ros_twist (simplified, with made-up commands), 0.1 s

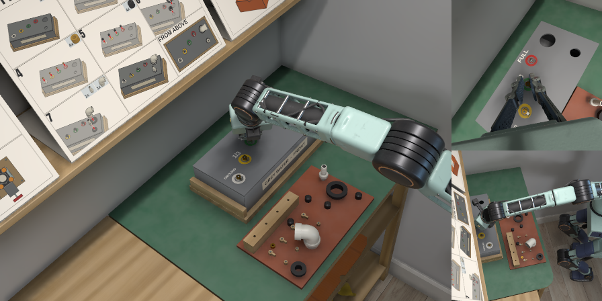R 707 243 922, 48 -22 -85, -41 -91 0, 17. Base. Camera -160 704 1871, 64 -28 -71, -49 -87 -10

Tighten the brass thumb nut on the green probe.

twist: {linear: {x: 0.000, y: 0.000, z: 0.000}, angular: {x: -0.02, y: 0.03, z: 1.35}}
gripper: {position: 0.025}
cmd_vel: {linear: {x: 0.000, y: 0.000}, angular: {z: 0.00}}
